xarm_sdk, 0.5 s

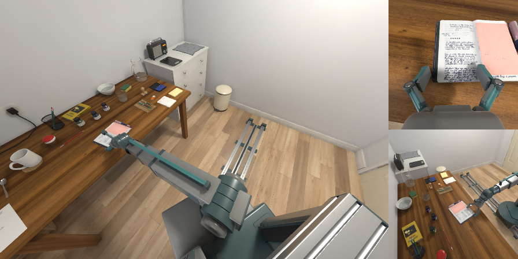R 731 394 13, 63 45 -64, 63 -78 7, 96. Base. Camera 21 133 771, 55 -30 -77, -48 -88 0
arm.set_servo_cartesian([730.8, 394.4, 12.9, 173.8, -50.0, 43.6])
arm.set_gripper_position(850)
base.move(0.0, 0.0, 0.0)

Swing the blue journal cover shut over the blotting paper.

arm.set_servo_cartesian([732.0, 393.5, 6.8, 176.3, -50.0, 41.7])
arm.set_gripper_position(788)
